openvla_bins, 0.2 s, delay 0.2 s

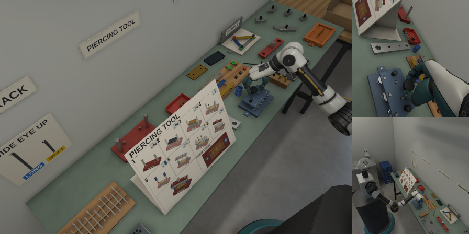R 351 -126 1114, 2 58 81, -100 -2 4, 26, tips 14 27 124, 24 67 125, 6 68 125, -10 40 64, -21 39 58. Base. Camera 917, -2 -58 -82

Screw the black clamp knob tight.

127 128 128 129 176 193 27 128 124 131 128 129 129 128 129 128 128 128 128 128 128 128 128 128 128
